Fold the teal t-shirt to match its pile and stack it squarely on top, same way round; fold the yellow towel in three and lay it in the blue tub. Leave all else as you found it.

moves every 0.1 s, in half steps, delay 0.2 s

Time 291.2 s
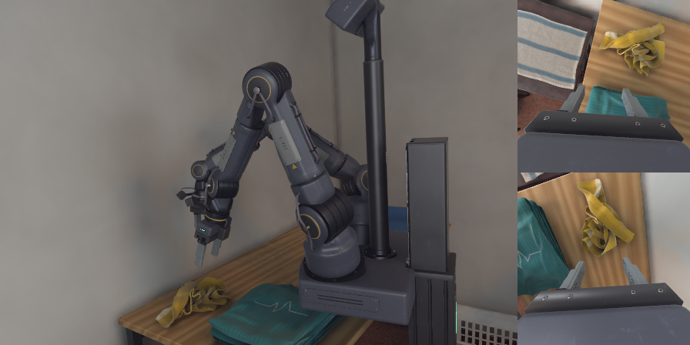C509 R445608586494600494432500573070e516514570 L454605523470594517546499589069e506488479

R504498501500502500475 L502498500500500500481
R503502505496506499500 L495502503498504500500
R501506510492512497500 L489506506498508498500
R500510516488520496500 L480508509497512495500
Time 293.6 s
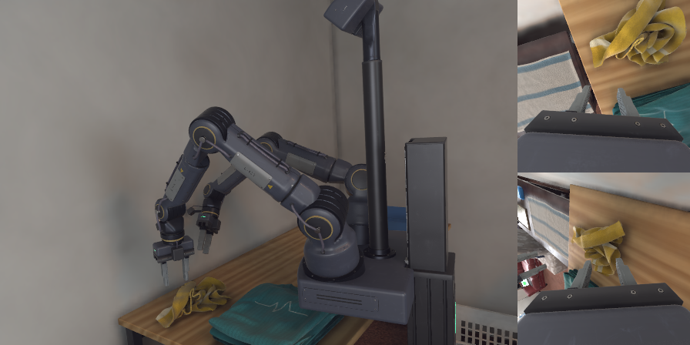C509 R438628603475581447524558578045e509535602 L427626534495600508588500548050e470514490

R486532512480528509500 L480534509494516499500
R488532512481528507500 L482534510494514497500
R488532514481530507500 L482536512494514497500
R486534514480530509500 L484538510494516499500
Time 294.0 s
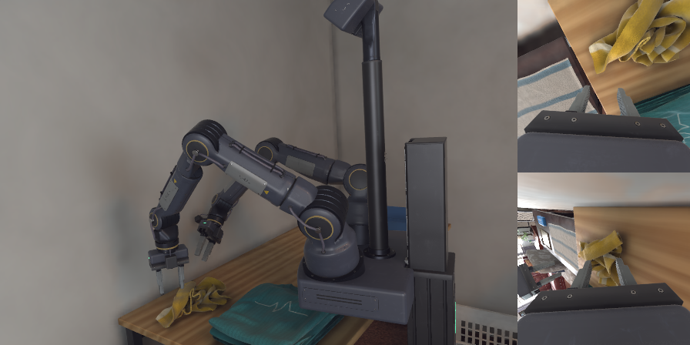C509 R435635605459571443534570563045e510541610 L423633536497600505592501538050e465522494

R486532512482528510500 L487538508494516499500
R491530509485522508500 L489530506496512499500
R493520505489516504500 L493522505498508500500
R497510504493510503500 L498510502498504500500
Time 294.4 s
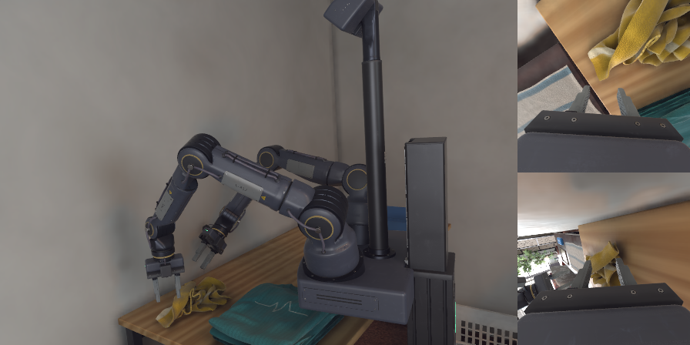C509 R432642608444561444541579545045e511549617 L419642538500600501596500528050e461530498

hold
L502498500
hold
hold
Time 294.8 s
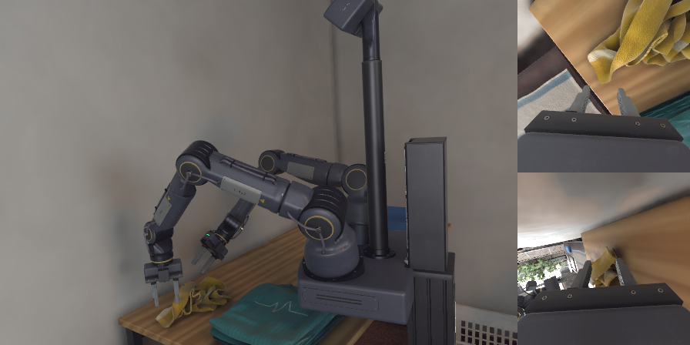C509 R431645609440557445542582539045e512550619 L418644539500600500597500526050e461532499

hold
R500504498500498500500 L500506498500500500506
R496510497498496502500 L500514498
R493520495497494504500e489538492 L500524498
R491524493497494506500e489544494 L500530500
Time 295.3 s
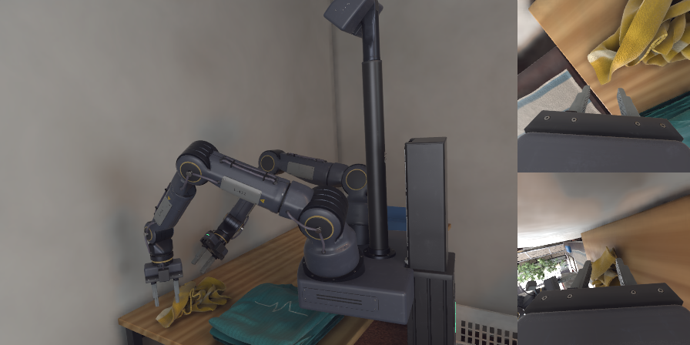C509 R431645609440557444542582539045e511552619 L418645539500600500597500526050e460533499

R489526490495494505500 L498536500
R487524490495494505500 L498536500
R486522486495492505500 L500536500
R483516481495492505500 L500534500
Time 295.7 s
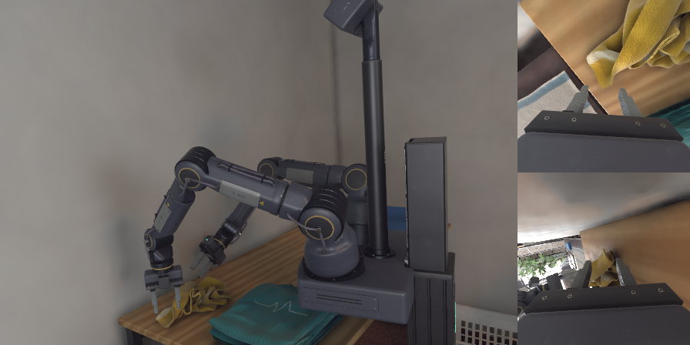C509 R428651607441553439537585538045e510561618 L418652539500600500597500526056e458538501

R481510477495494503500 L500532500
R479506475498496502500 L500530500
R478502472498498502500 L498524500
R478502472498498502500 L500520500
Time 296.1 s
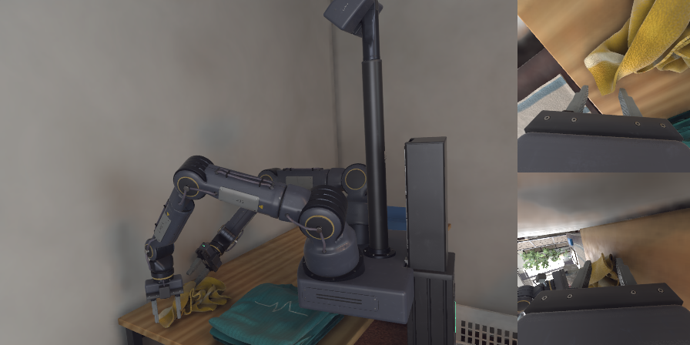C509 R424654604442550435533587537045e508570616 L417659539500600500597500526056e457543502

R483500477 L502512502
R488498484 L502506502
R495498491
R499498496
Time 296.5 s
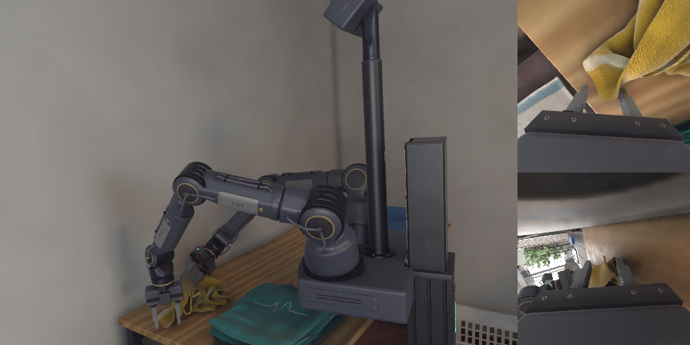C509 R420655599443549434532587537045e507573613 L417663539500600500597500526056e456546503

hold
hold
hold
hold
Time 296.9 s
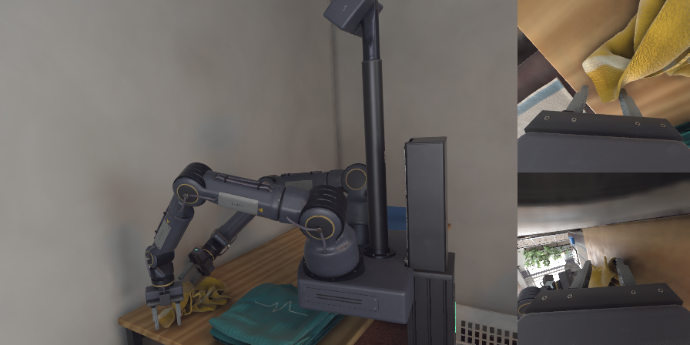C509 R419655598443549434532587537045e507573613 L417663539500600500597500526056e456546503

R504498501
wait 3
R502498498500500502494 L502500498502500500491
R503498496500500502488 L502500498502500500484
R503500496
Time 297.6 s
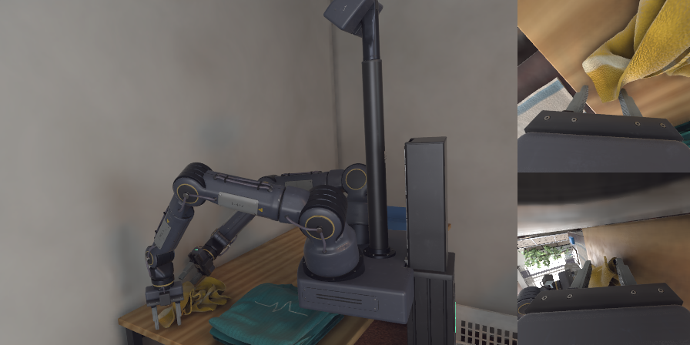C509 R419655598443549434532587537045e507573613 L417663539500600500597500526056e456546503

R503500496500500500482 L502498500500500500476
R503500496
R503500494500500500494 L502498500500500500492
hold
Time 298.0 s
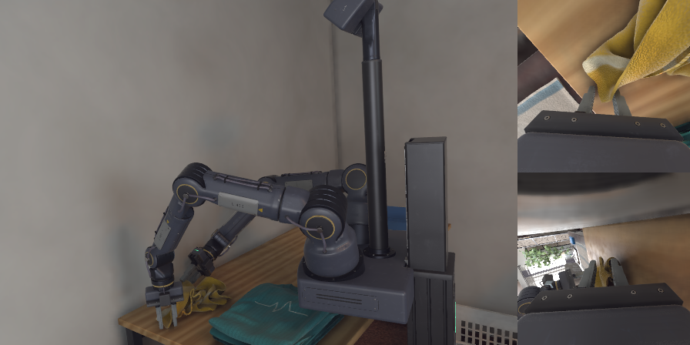C509 R419655598443548434532588536022e507573613 L417663539500600501597500526025e456546503

R501498496
hold
R502498498500500500494 L502498498500500500492
hold
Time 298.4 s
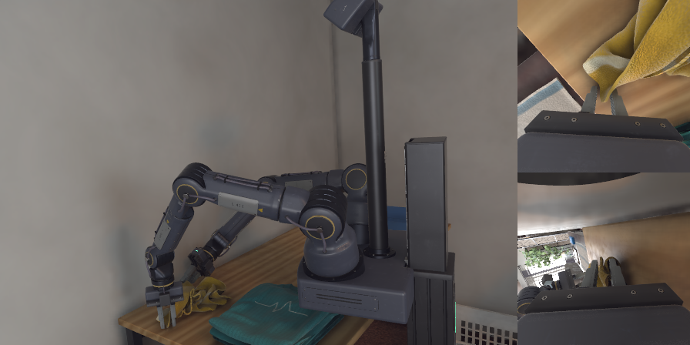C509 R419655597443548434532588536016e507574613 L417663539500600501597500526017e456546503

hold
L502498500
R502498500500500500492 L502498500500500500492
R502498498502500500492 L502498500500500500492
L502498500500500500495
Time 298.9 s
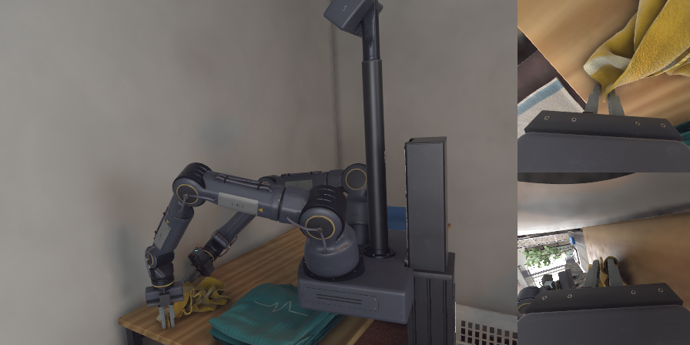C509 R419655597443548434532588536006e507574613 L417663539500600501597500526006e456546503

R502498498500500500500
hold
hold
hold
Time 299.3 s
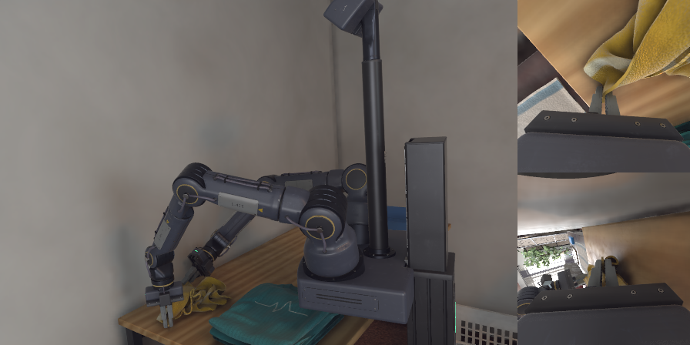C509 R419655597443549434532587537006e507573613 L417663539500600501597499526003e456546503

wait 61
R504490501505496505500 L502492500500504502500
R506478499509492507500 L502484500500508502500
R510462499513490510500 L502466500500510500500
R516452498514488512500 L502452502500512500500
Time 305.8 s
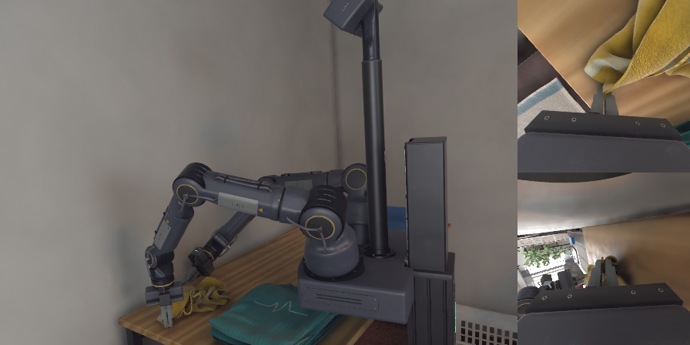C509 R419654597443549434530587539006e507571613 L417662539500600500597500524003e456545503

R520444499516488514500 L502442502500512500500
R523446497514488512500 L504444503498512500500
R518452499516488513500e505446497 L504450503498514500500
R516460500518486515500e505456495 L504456503500516500500
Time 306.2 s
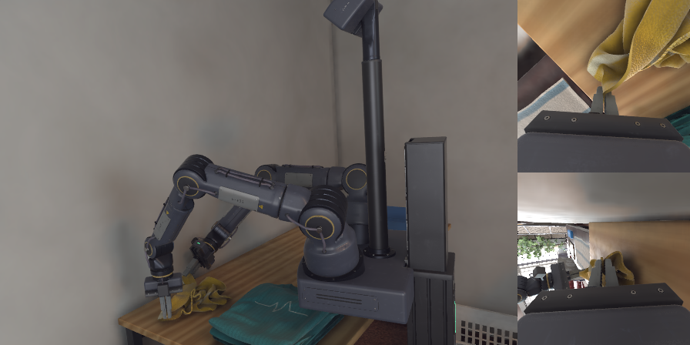C509 R422645597444551435519585550006e508558614 L417653540500600500599500516003e458538501

R518468499520484517500e507462497 L502462502500516500500
R520468499522482517500 L502464502500518500500
R522466501522482517500 L503462505500520500500
R524464501522482517500 L506460503500520500500
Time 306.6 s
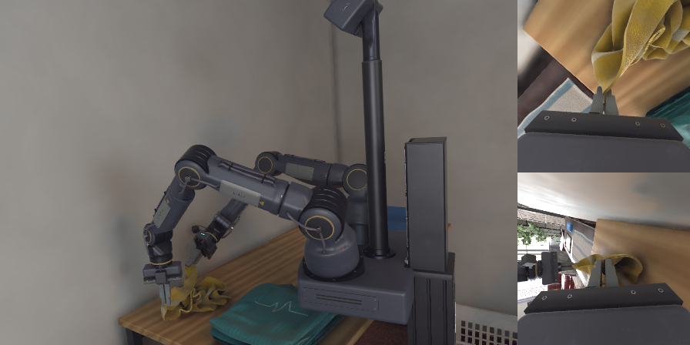C509 R426637597445553436504578562006e509548614 L417644541500600500600500506003e460533499

R526464500524482518500 L504454503500518500500
R528462500524482518500 L506452503500518500500
R530458500521482519500 L505450507500518500500
R534456503521482519500 L505448507500520500500
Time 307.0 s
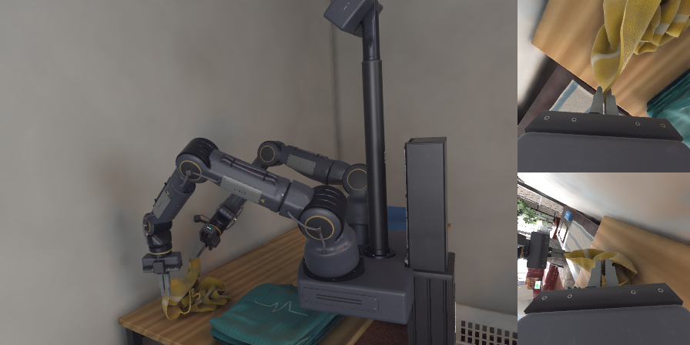C509 R430630597446557438486567573006e513537614 L418635541500600500600500492003e462528496

R536456503522484517500 L505446507500520500500
R536456501522484517500 L505444505500518500500
R536456499522482517500 L505446505500518500500
R536456501522482517500e529454492 L505444505500518500500
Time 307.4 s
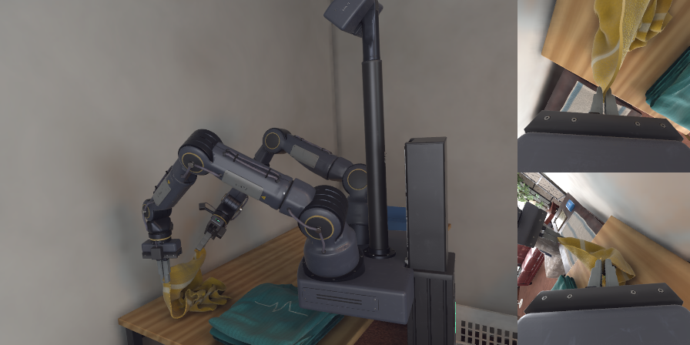C509 R438620598445559441467549580006e520526615 L418623543500600500597500477003e465523494

R536454501520484517500 L505444505500518500500
R536456501518486515500 L505444505500516500500
R530464502516488513500 L505456505500512500500
R522474501513490510500 L504466503500510500500
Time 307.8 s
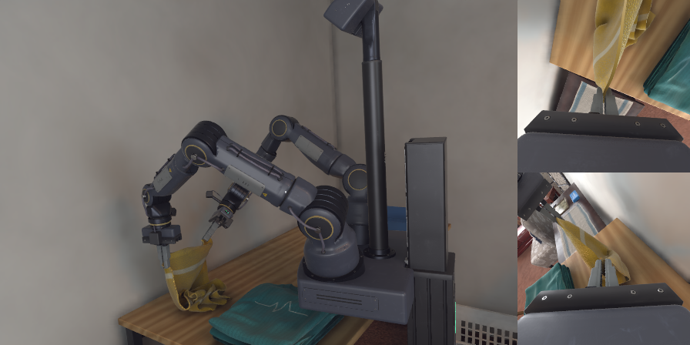C509 R444612598445561443454535582006e527516614 L419614544500600500594500467003e468518493

R512486500 L502482500
hold
hold
hold
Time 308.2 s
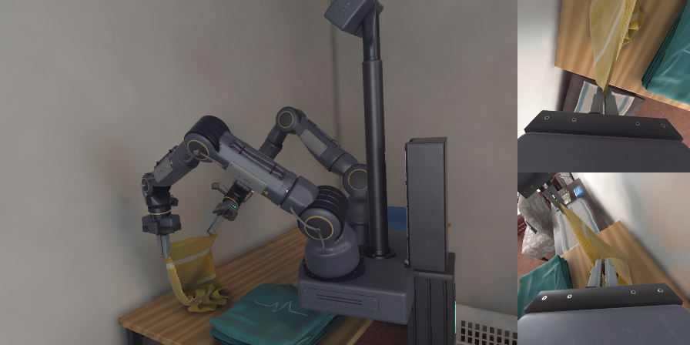C509 R448608598445562444448526581006e530513614 L419608544500600500592500462003e469517492

hold
hold
hold
hold
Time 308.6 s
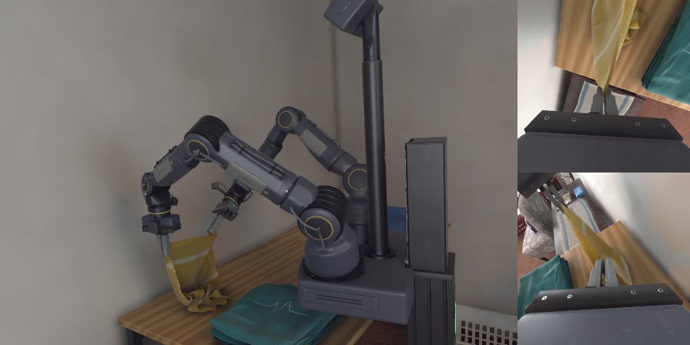C509 R448608598445562444448526581006e530513614 L419608544500600500592500462003e469517492

hold
hold
hold
hold
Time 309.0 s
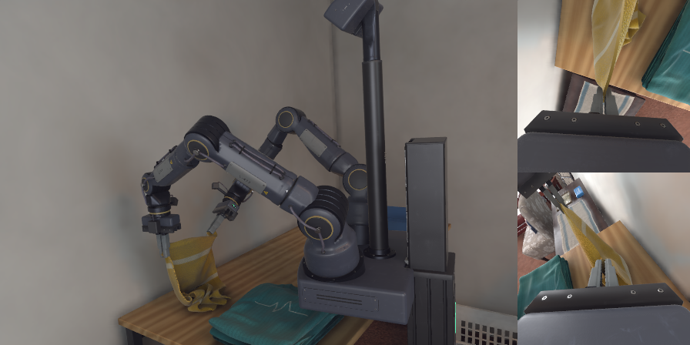C509 R448608598445562444448526581006e530513614 L419608544500600500592500462003e469517492

hold
hold
hold
hold
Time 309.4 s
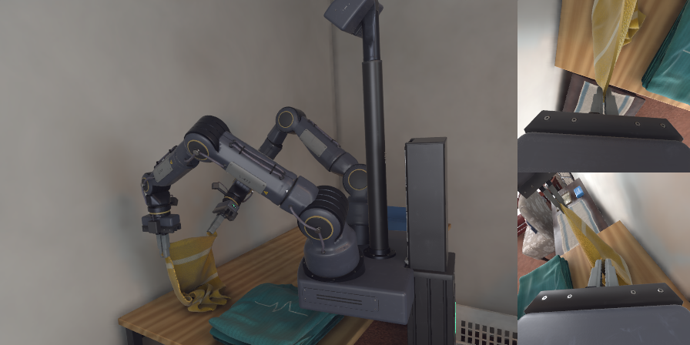C509 R448608598445562444448526581006e530513614 L419608544500600500592500462003e469517492

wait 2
Re503504508
Re512508526
Re521512539
Re522516542
Re524518542
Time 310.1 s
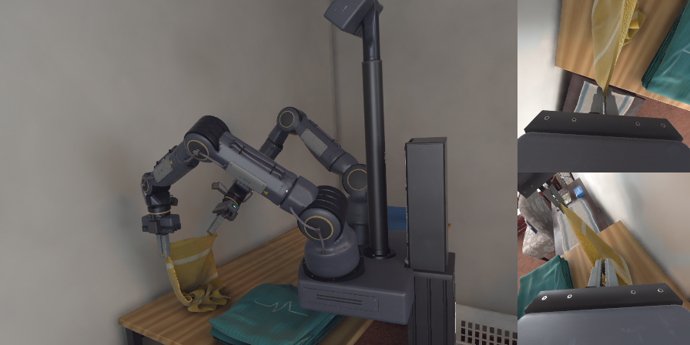C509 R448608598445562444448526581006e533514618 L419608544500600500592500462003e469517492

Re522520540
Re521520539
R502496498500502498500e518514529 L502496500
R504488499503506496500e513498510 L502490498502502502500
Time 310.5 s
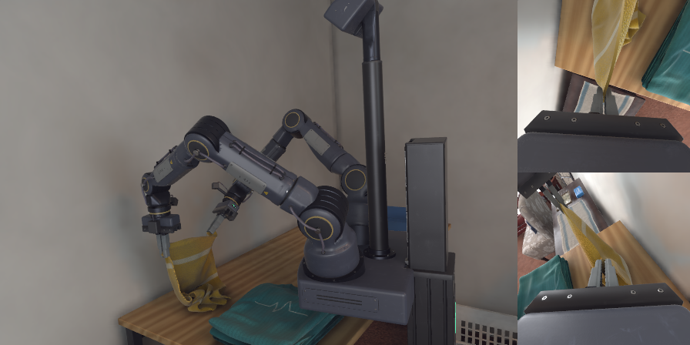C509 R448608598445562444448526581006e538518626 L419608544500600500592500462003e469517492

R504480499503514490500e510476485 L504480499501504504500
R506468499504522484500 L504468499503504507500
R508462499505526481500 L506462499503506507500
R508458499507528479500 L504458499503506508500
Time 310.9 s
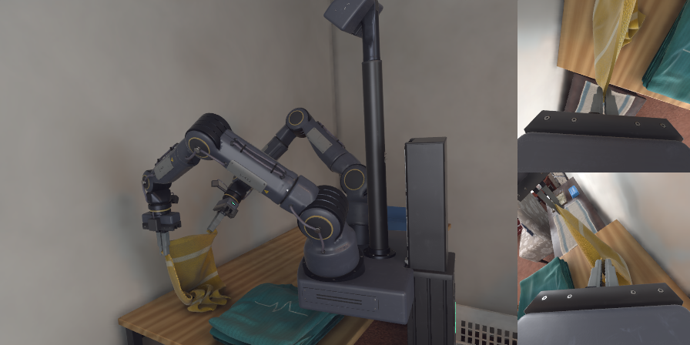C509 R448604598444567451457528586006e541513625 L420605545497600501592503460003e470514491

R508458499507530479500 L506458499503506508500
R508460497507530479500 L504460501505504507500
R510460497505528479500 L504460499505504507500
R510458497505528479500 L506458499503506507500
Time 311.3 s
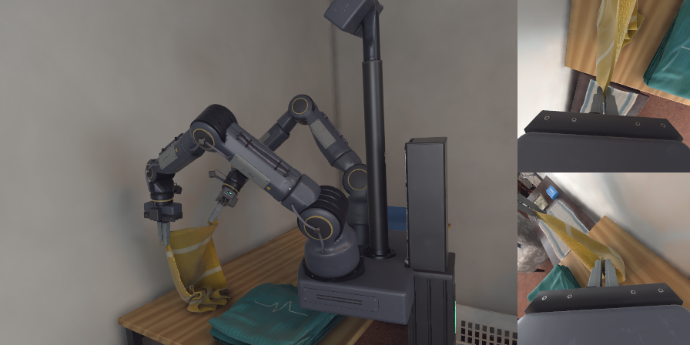C509 R450596598446577466480528594006e542502610 L420596545492600504590509457003e474509488

R512456500505530481500 L506456499503506508500
R512458500502532484500 L508458501503504508500
R510458499500534486500 L508460501505504509500
R510462497496534487500 L508460501505506507500
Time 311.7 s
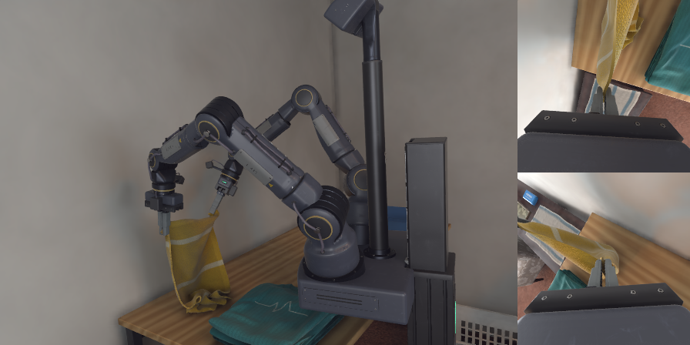C509 R451588598451585479504526596006e545495596 L421588544487599506588514455003e479505485

R510462497496536489500 L506462501505506507500
R512462500495536491500 L508462501505504507500
R514460498495534491500 L508462501505504509500
R514460498495534491500 L510460501505504509500
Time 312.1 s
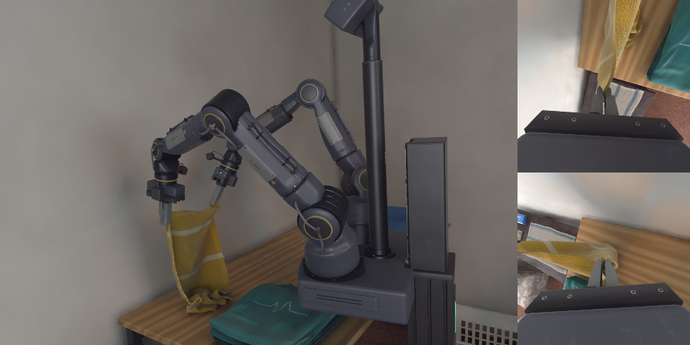C509 R453580598454588488530528591006e548491587 L422580545483598510586520452003e483501482

R514462498496534489500 L508460501503504508500
R514462498496536489500 L508460501503504507500
R514464500496536489500e504496458 L508462499505504507500
R516464500495534491500e502498460 L510462499505504509500
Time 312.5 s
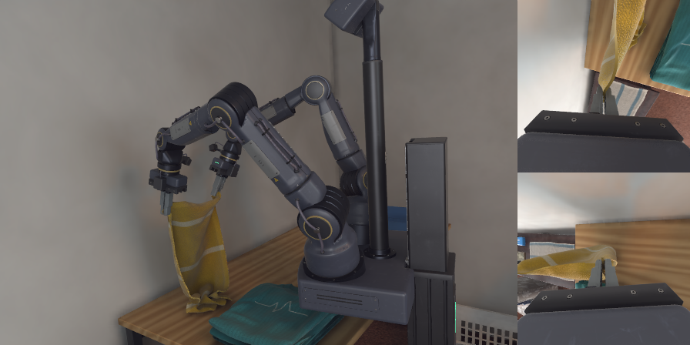C509 R456572598458591496553528580006e550489579 L423572545478597513583526451003e487498479

R516462498495534493500e505498468 L510460499505506509500
R514460498492534497500e511496477 L508458501505506509500
R512458500492534501500 L508460501507504509500
R512458500491534505500 L508458501507504509500
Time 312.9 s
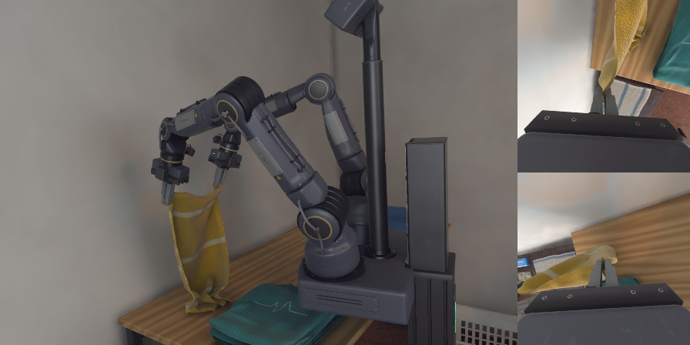C509 R459564598463593502572527563006e552488572 L425564545473595517580532449003e492496476

R514458498491534507500 L510458501507504509500
R514458498491534507500 L508456501507506509500
R514458500491534507500 L508458501507506509500
R514458500491534507500 L508458499506504511500
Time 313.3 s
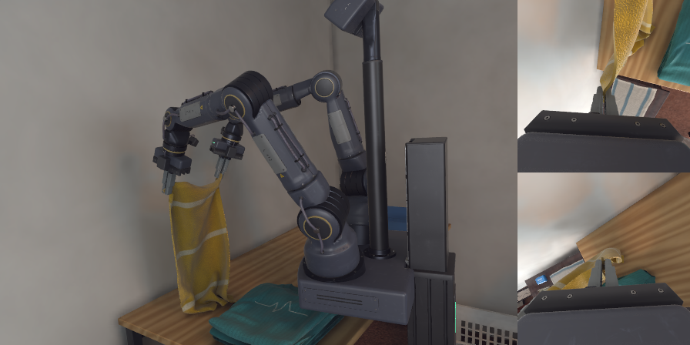C509 R461556597460592506584534542006e557487569 L426556545468592523576539448003e496493473

R514458500491534507500 L510458501506504511500
R514458500491534505500 L510458501507504509500
R514458500491532507500 L510456501507504509500
R514458500490532511500 L508456501507504509500
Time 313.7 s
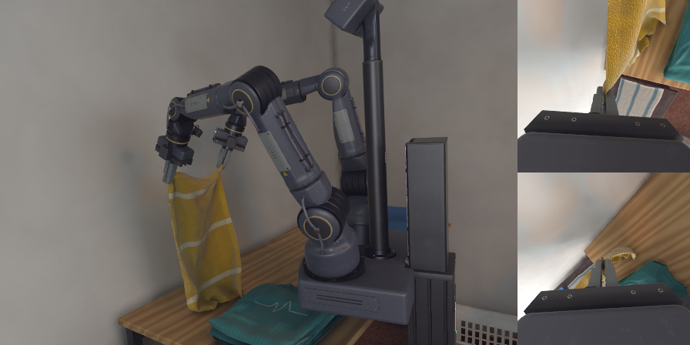C509 R463547598458590510590540518006e562486566 L428548545462588528571547448003e501492470

R514458500490532513500 L510456501506504511500
R514456500489530517500 L510456501506502511500
R514456500491528519500e535496483 L510454501507500509500
R514456500491528521500e535498479 L510454501507500509500
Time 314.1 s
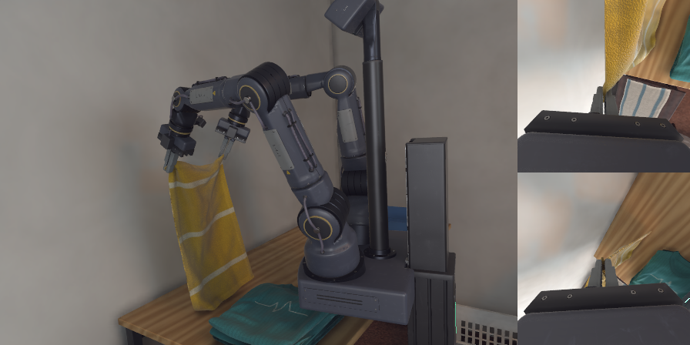C509 R466538597452586514587550492006e567485563 L429538545457584533567554449003e506490467

R514454500491530521500 L510454501508500511500
R514456498491528521500 L508456501508500511500
R514456500491528521500 L508454501509500509500
R516456500491528519500 L510456501507500509500
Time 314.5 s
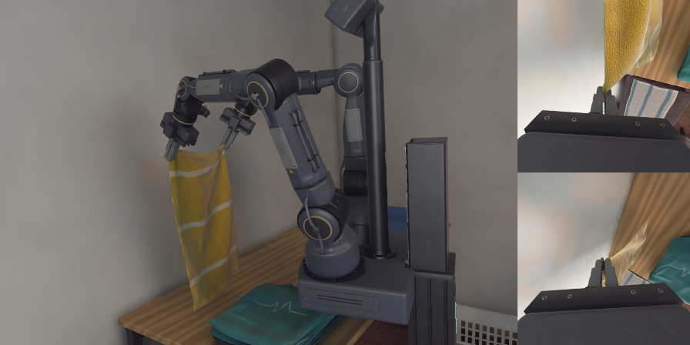C509 R468530597444581518576559474006e575484559 L430530546451579537563561452003e510489465

R516458502493528519500 L510456499507500509500
R512468500494522515500 L508466499505500507500
R510478499496514512500 L506476501503500507500
R506488501
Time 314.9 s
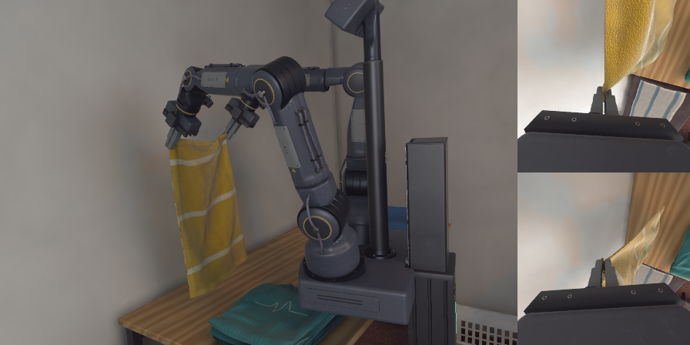C509 R471521597437574525561567456006e580485554 L432521546447575540559566455003e513489463

R504496501500502502500
L502498498502500500500
L502498498
hold
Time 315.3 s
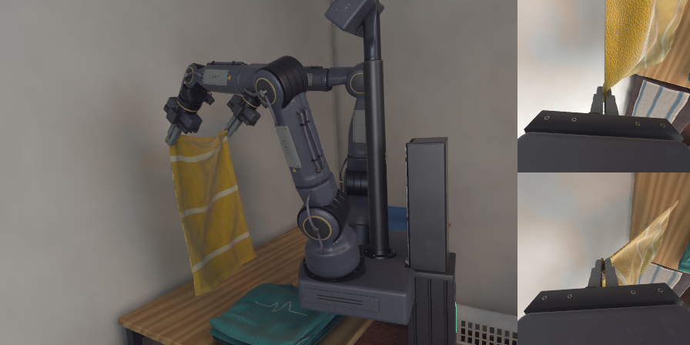C509 R471520598437573526559567455006e580486552 L432521546446574540559567455003e514489463

hold
hold
L504498503
hold
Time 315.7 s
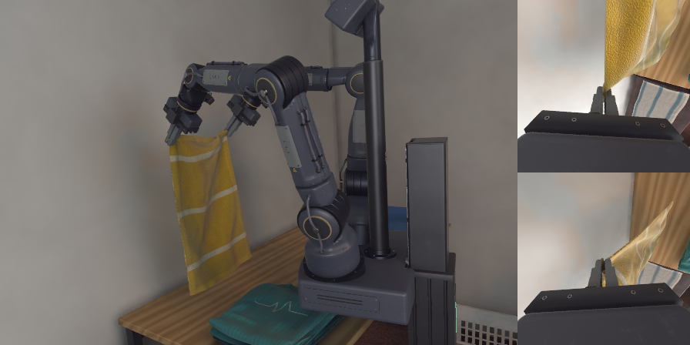C509 R471520597437573526559567455006e580486552 L432521546446574541559567455003e514488463

hold
hold
hold
hold
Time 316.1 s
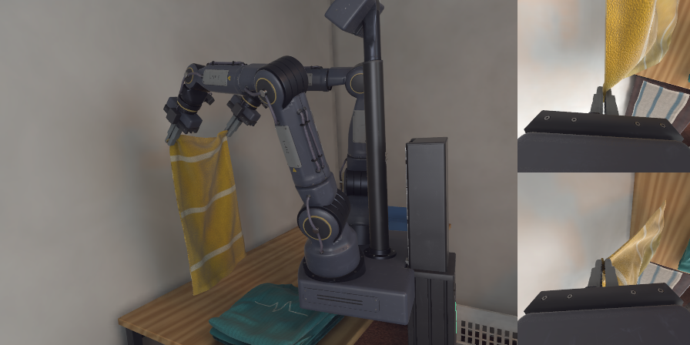C509 R471520597437573526559567455006e580486552 L432521546446574541559567455003e514489463

hold
hold
hold
L504498501
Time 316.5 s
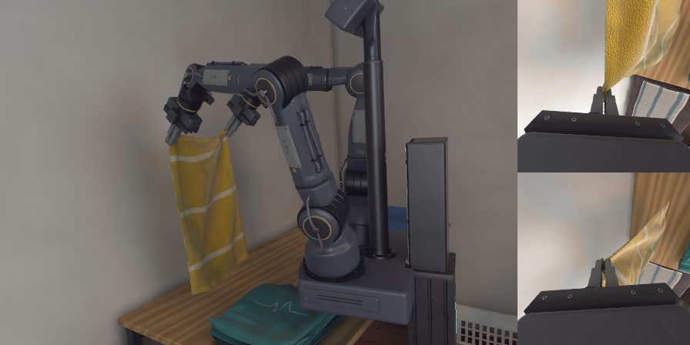C509 R471520597437573526559567455006e580486552 L432521546446574541559567455003e514489463

hold
hold
hold
hold
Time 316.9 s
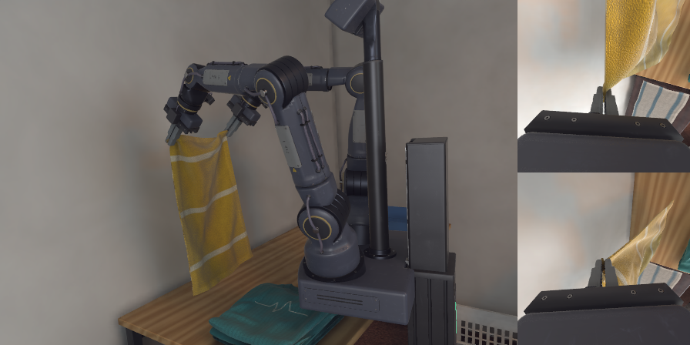C509 R471520597437573526559567455006e580486552 L432521546446574541559567455003e514488463

hold
hold
hold
hold
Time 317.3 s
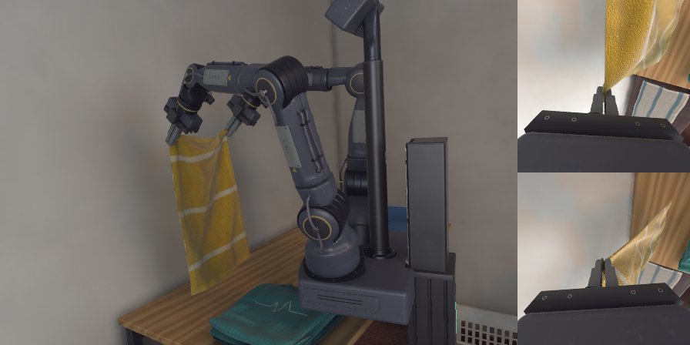C509 R471520597437573526559567455006e580486552 L432521546446574541559567455003e514488463

hold
hold
hold
hold
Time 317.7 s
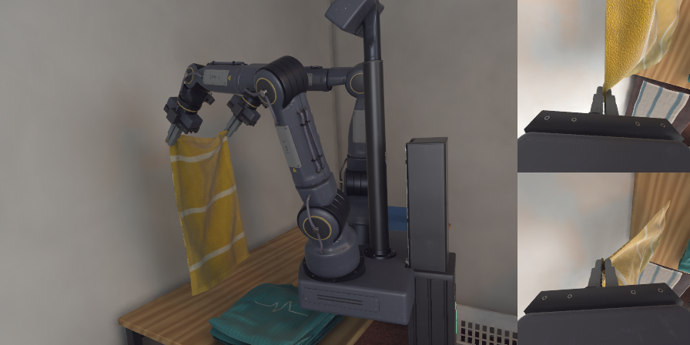C509 R471520597437573526559567455006e580486552 L432521546446574541559567455003e514488463

hold
hold
hold
hold
